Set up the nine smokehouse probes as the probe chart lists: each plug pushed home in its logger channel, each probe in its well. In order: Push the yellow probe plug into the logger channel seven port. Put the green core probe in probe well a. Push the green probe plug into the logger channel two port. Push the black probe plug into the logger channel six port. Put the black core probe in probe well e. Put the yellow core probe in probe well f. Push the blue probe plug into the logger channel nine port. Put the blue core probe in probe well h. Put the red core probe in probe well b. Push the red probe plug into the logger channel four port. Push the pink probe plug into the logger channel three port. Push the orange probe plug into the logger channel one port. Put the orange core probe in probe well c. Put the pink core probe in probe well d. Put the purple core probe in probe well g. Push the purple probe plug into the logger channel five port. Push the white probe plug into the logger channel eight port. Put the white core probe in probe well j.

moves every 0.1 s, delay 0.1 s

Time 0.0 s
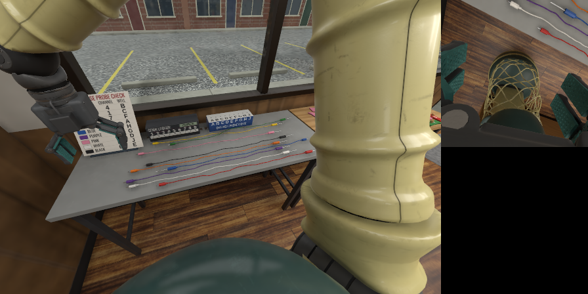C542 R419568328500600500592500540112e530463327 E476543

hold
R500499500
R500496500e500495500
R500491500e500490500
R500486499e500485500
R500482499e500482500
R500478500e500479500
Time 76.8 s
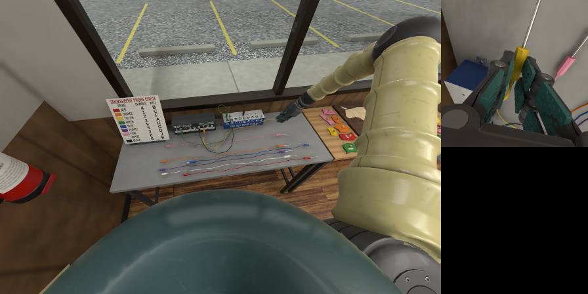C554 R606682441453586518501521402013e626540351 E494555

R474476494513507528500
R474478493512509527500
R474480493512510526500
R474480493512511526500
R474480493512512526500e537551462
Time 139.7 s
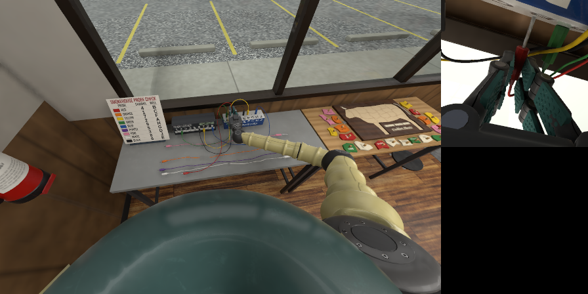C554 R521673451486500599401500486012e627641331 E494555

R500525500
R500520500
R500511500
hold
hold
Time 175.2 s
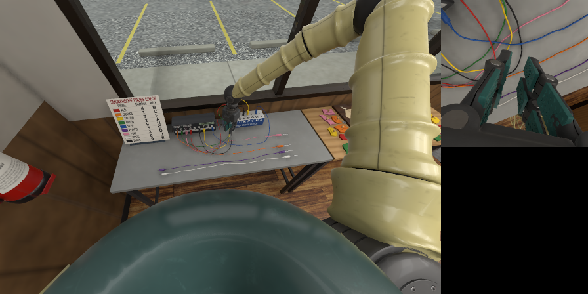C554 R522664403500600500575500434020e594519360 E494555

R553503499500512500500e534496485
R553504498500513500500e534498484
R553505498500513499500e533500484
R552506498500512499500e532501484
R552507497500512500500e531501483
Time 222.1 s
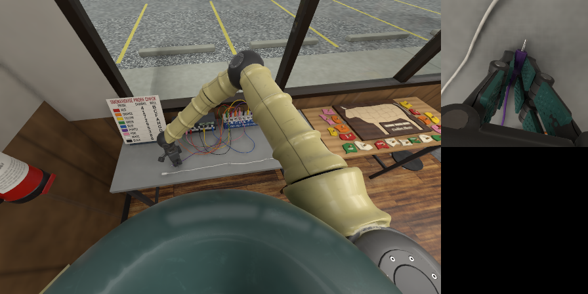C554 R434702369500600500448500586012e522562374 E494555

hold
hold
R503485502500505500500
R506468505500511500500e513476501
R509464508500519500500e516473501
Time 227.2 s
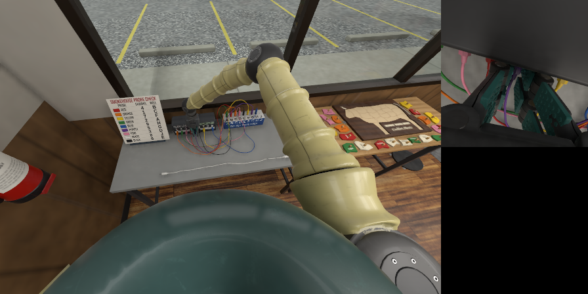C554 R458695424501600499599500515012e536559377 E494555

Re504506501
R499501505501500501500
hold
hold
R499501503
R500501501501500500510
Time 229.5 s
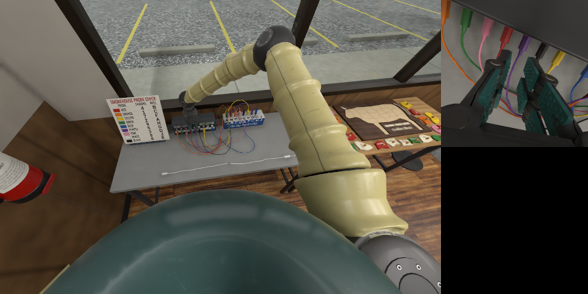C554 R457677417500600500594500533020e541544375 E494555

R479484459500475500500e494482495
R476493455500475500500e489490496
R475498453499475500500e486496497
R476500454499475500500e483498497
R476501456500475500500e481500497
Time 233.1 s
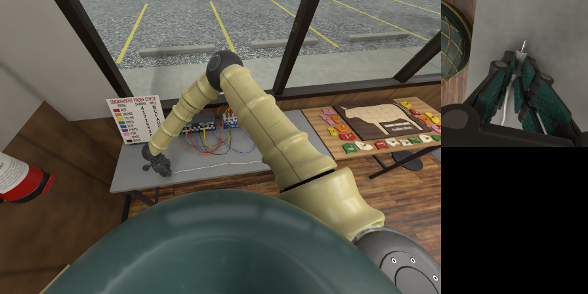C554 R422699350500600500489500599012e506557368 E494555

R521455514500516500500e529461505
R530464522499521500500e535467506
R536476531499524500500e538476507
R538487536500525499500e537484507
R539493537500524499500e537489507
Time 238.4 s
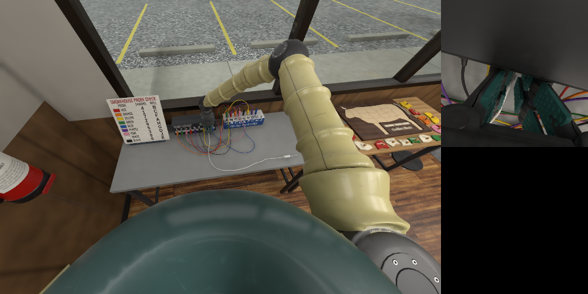C554 R481695428500600499599500514012e555556378 E494555

hold
R499500502
R499500500501500500510
R499500500501500500508
hold
hold
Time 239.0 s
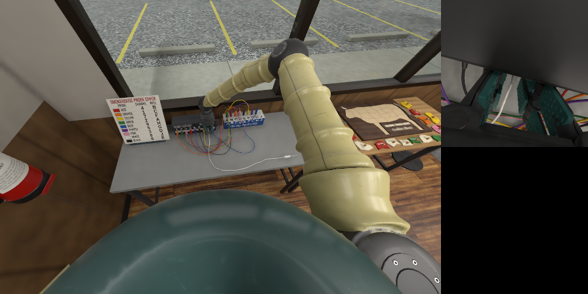C554 R481695427500600500599500514020e554556377 E494555

hold
hold
hold
hold
R501477494500501500500e509484498
R504456489500504500500
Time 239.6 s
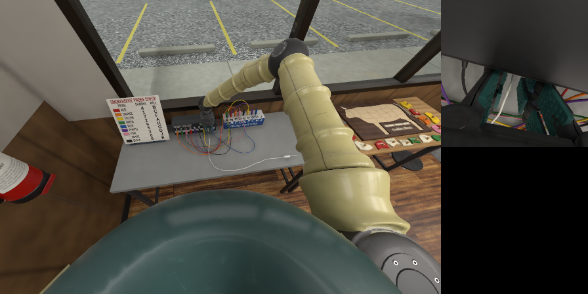C554 R481692426500600500599500513020e556553377 E494555

R514449485500510500500
R524457481499514500500
R536469481499516500500e532462488
R545480481499517500500e536468487
R550489481499517500500e536474487
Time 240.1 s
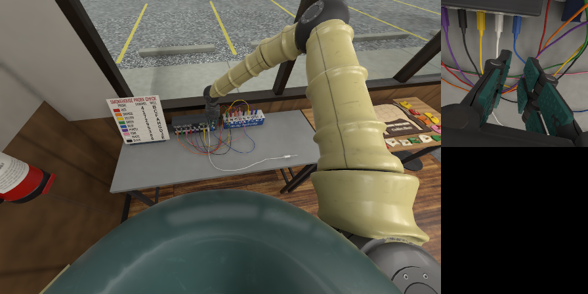C554 R496672417500600501599500489020e569530370 E494555

R552493481499517500500e534478487
R552496481499517500500e533479486
R551496481499517500500e531480485
R552497481499517499500e531481484
R552497481500517499500e530483484
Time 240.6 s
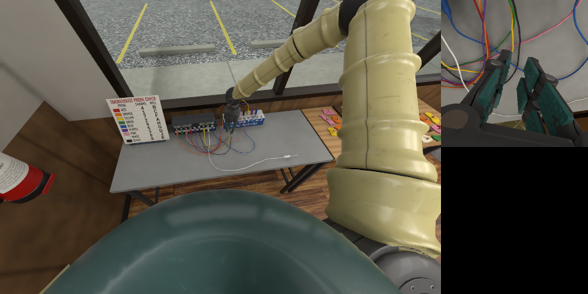C554 R524669407500600500591501458020e587519362 E494555

R552497481500517499500e530484483
R551497482499517500500
R551499482499517500500
R551501482499516499500e525488483
R551503482499516499500e526491483
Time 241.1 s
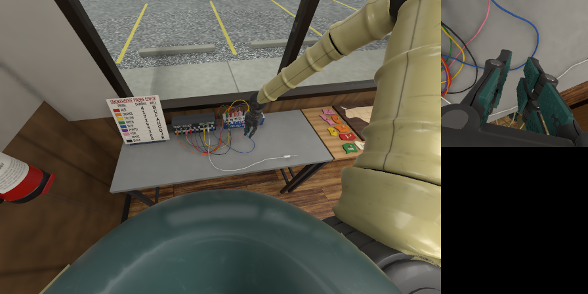C554 R551668397499600500573500432020e602511352 E494555

R551504482500517499500e525492483
R551505481500517499500
R551505482500517500540
R550506482499517500540e525497483
R550507482499516499540e525499483
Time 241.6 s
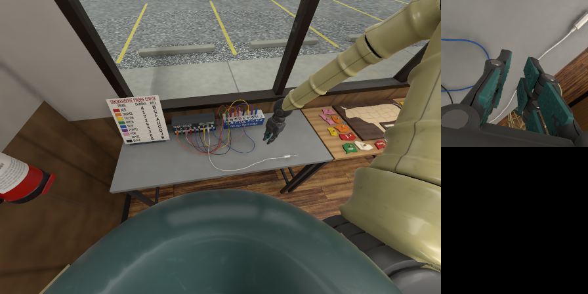C554 R579671386499600500548500412034e616507343 E494555

R550509481500516499538e522501485
R549512482500517499500e520502487
R544521484500517499500
R535530488500516500500
R520536493500512500500
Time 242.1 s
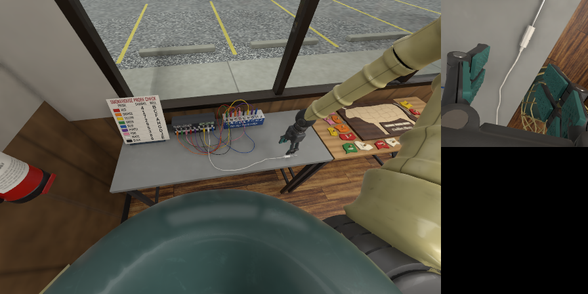C554 R603681377499600500519500402072e626511339 E494555

R508535498500508499500e485522525
R501521499e488514517
Re494504506
R499498499
R499498500500500500500
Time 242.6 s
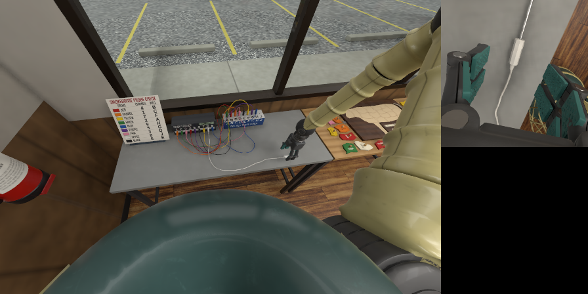C554 R605690376500600500513500401072e622517345 E494555

hold
hold
hold
hold
R500508500500500500460
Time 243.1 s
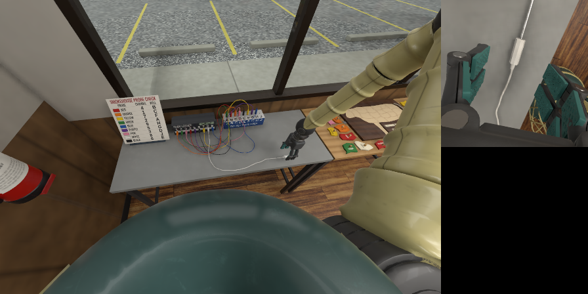C554 R605690377500600500512500401072e623518345 E494555

R502517501500499500460
R502521501500499500460
R500519501500500500467
R499514500
R499509499
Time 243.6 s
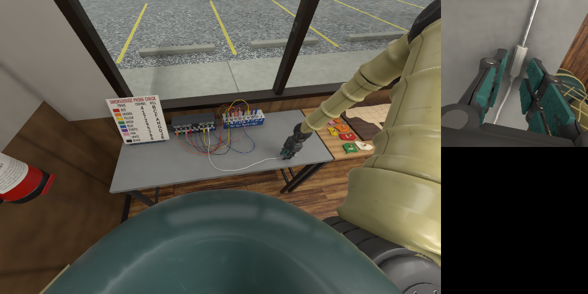C554 R606700377500600499513499401027e619525350 E494555

R499506499
R500504500
R500502501
R500502500500500500490
R500502500500500500490
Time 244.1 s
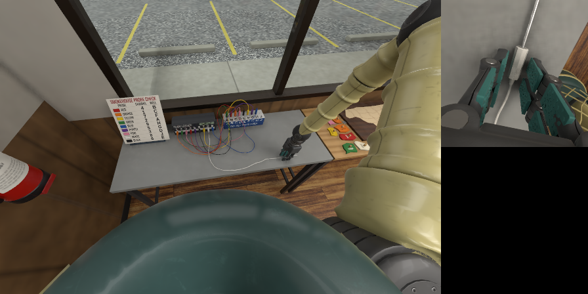C554 R606701377500600500513500401024e618526353 E494555

R500502500500500500476
hold
hold
hold
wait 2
R496485500501501505500
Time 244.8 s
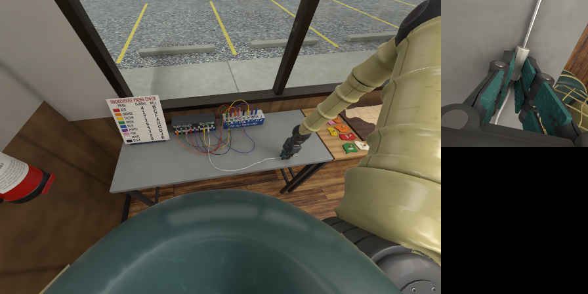C554 R606701377500600500513500401013e617526353 E494555

R493469500502502510500
R493467500503503514500e571497443
R493476502503504516500e568510444
R492481505504504517500e564520444
R492482508504504517500e559528444
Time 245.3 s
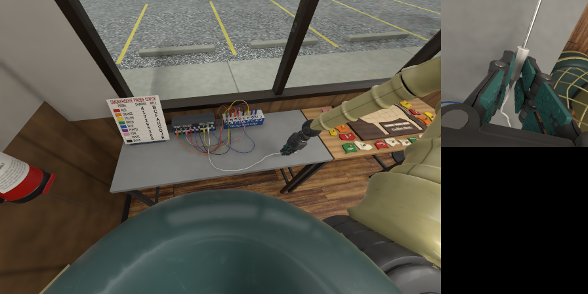C554 R602688378477597506506508400013e648527326 E494555

R491481509504504519500e554534444
R490481510504505520500e547541448
R489480514504506523500e543547448
R487479518505508525500e537554451
R485479521507509526500e530557456
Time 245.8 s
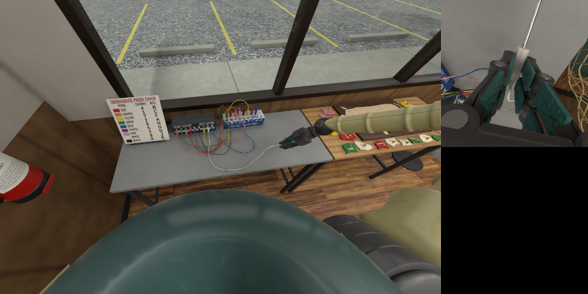C554 R597678385443581517491515402013e671548299 E494555

R485479522507510526500e521550467
R488481521507510524500e513541477
R490484519506510522500e508531485
R490486518505510521500e504526494
R489484518504511520500e500518502
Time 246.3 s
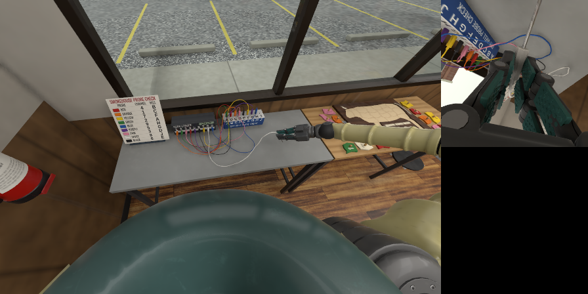C554 R590669396421548537467517407013e677567289 E494555

R487485519504511520500e499512506
R486485519504512520500e496510512
R487485520503512520500e495509515
R488485521502513521500
R488484522501515522500
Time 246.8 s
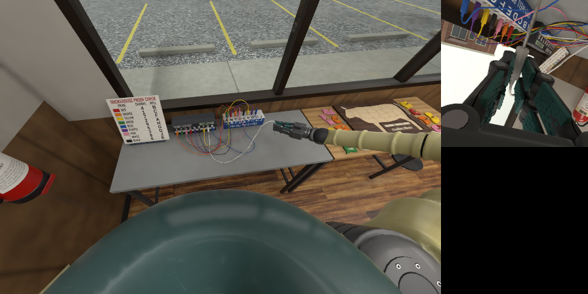C554 R585660407419516557444506418013e676572295 E494555

R487483523500518522500
R486483523499519521500
R485484523499520519500
R486485523498522516500
R487487522497523511500
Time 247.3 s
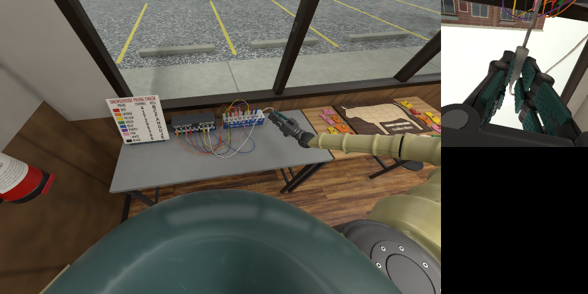C554 R579651421443491582421481442013e672580302 E494555

R488488521497523502500
R489489521497523495500
R487491523497522488500
R487492526498520482500
R488494528499514484500
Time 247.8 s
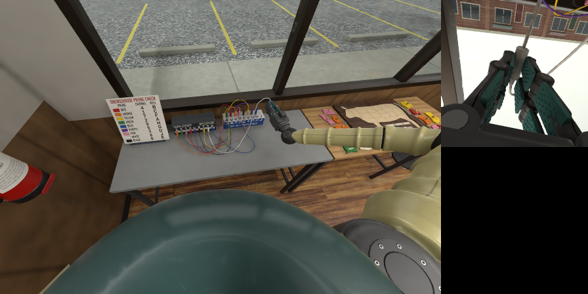C554 R575645434479498598403492479013e665579315 E494555

R490497529499508491500
R493499520499504496500
R496500508
R498499500500500500500
hold
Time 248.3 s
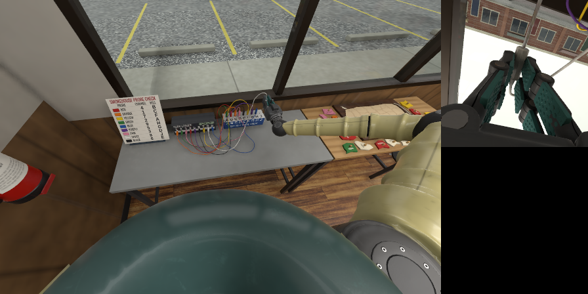C554 R572644442486500599401500486013e660578323 E494555

hold
hold
R498500500
R498500500
hold
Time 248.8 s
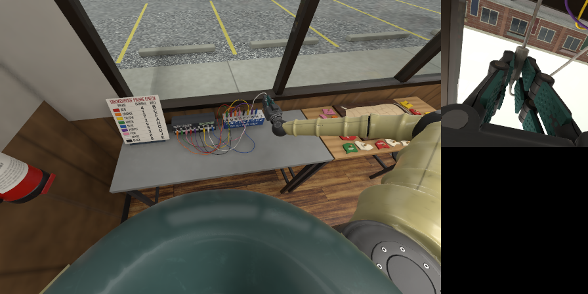C554 R572644442486500599401500486013e660578324 E494555

R499500500
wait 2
R503498514e497503503
R506497529
R505503539
R504511539
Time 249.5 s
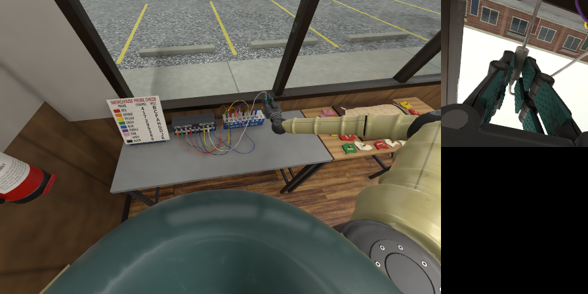C554 R574645450486500599401500486013e657580328 E494555

R502525525
R501538507
R501540496
R500533495
R499521497
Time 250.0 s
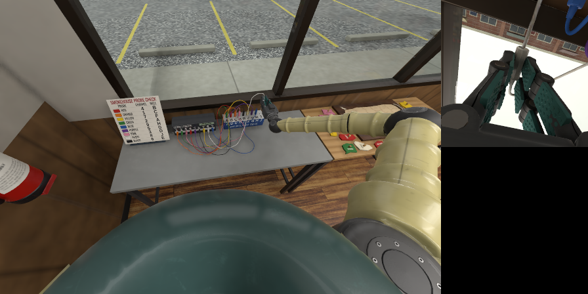C554 R575661458486500599401500486013e650587335 E494555

R499511499e498510501
R499506499e500505500
R500505499e499503501
R499504500e498504501
R499506500e498503501
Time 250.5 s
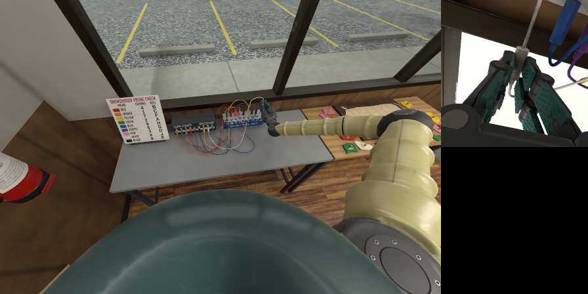C554 R575666458486500599401500486013e649589335 E494555

hold
hold
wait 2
R500499499
hold
R500499499
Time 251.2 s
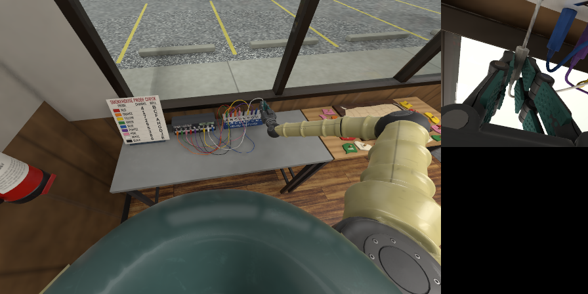C554 R575667458486500599401500486013e649590335 E494555

hold
R500499499
hold
R500501499
R500510499
R500520499
R500525499
R500526500
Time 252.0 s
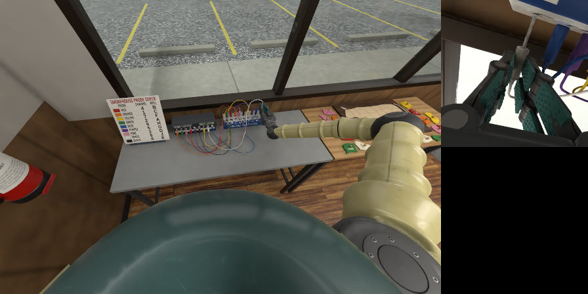C554 R575673458486499599401500486013e647593337 E494555

R500524500
R501522500
R501513499
hold
hold
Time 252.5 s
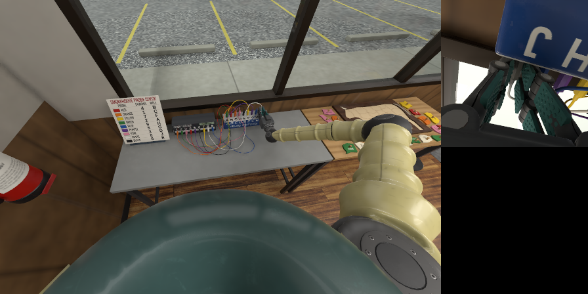C554 R575679458486499599401500486013e644597339 E494555

R500502499
R501500499499500500510
R501499499499500500507
hold
R498499500
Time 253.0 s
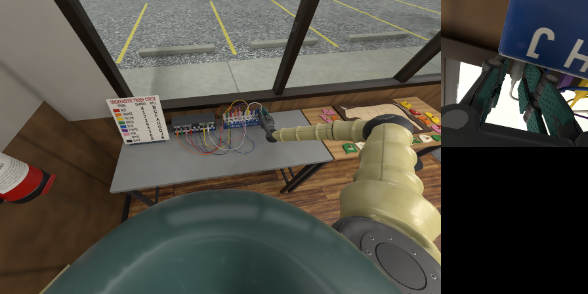C554 R575679458486500599401500486020e644596338 E494555

hold
hold
hold
R506497478
R512494457
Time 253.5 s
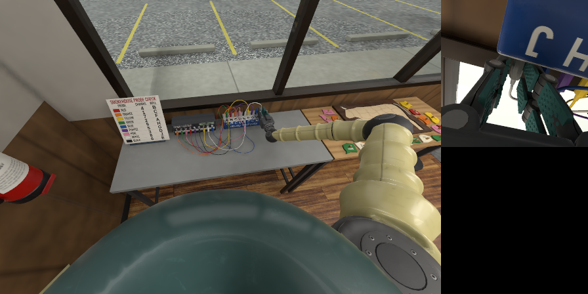C554 R576679454486500599401500486020e646595336 E494555

R516492448
R515490449e530494466
R514489450
R514485451
R512478454
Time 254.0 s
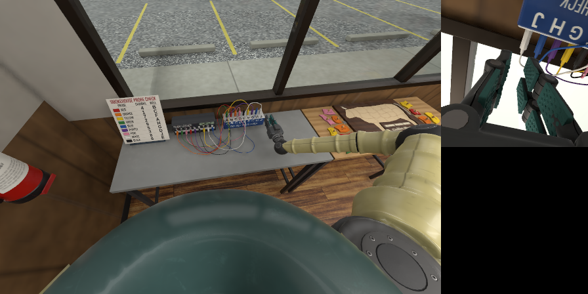C554 R584673427486501599401499486020e662590318 E494555

R510471457
R508464462
R507459467501500499540
R505455471501500499540
R504454474501499500540
